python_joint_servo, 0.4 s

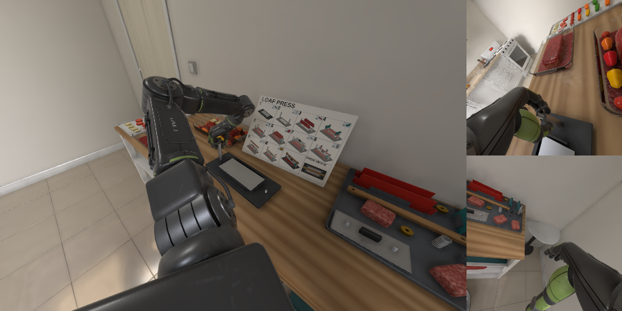R joints 155 72 -91 123 -68 107 -126, 280 -285 365, 0 0 -100, 100 0 0, 96, tips 15 -12 123, 21 106 124, 4 106 125, -13 107 122, -28 104 102. L joints 25 111 -45 90 86 -102 142, 186 674 98, -1 1 -100, 91 -41 -1, 15, tips 15 -31 124, 24 -62 125, 6 -60 125, -10 -41 66, -22 -39 59. Torso joints 397. Base. Head 71 37. Camera 49 84 500, 26 75 -61, 94 -33 0
right.servo_j([2.709, 1.263, -1.583, 2.149, -1.185, 1.866, -2.200])
right.gripper.move(0.096)
right.move_thumb(0.015, -0.012, 0.123)
right.move_index(0.021, 0.106, 0.124)
right.move_middle(0.004, 0.106, 0.125)
right.move_ring(-0.013, 0.107, 0.122)
right.move_little(-0.028, 0.104, 0.102)
left.servo_j([0.432, 1.943, -0.781, 1.572, 1.507, -1.780, 2.477])
left.gripper.move(0.015)
left.move_thumb(0.015, -0.031, 0.124)
left.move_index(0.024, -0.062, 0.125)
left.move_middle(0.006, -0.060, 0.125)
left.move_ring(-0.010, -0.041, 0.066)
left.move_little(-0.022, -0.039, 0.059)
torso.move(0.397)
base.move(0.000, 0.000, 0.000)
head.move(1.237, 0.649)

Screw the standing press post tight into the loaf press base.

left.servo_j([0.527, 2.100, -0.955, 1.807, 1.358, -1.462, 2.130])
left.gripper.move(0.000)
left.move_thumb(0.016, -0.038, 0.123)
left.move_index(0.024, -0.059, 0.124)
left.move_middle(0.006, -0.056, 0.124)
left.move_ring(-0.010, -0.040, 0.065)
